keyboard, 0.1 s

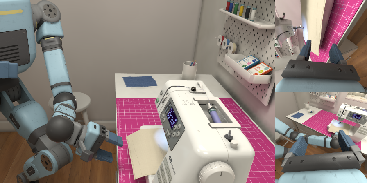R -334 268 648, 82 21 54, 58 -26 -78, 94. L -47 508 629, 87 47 12, -46 88 -7, 55. Camera 1334, 2 44 90, 100 -5 0

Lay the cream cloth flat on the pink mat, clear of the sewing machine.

L> d11 f2 w1 x5
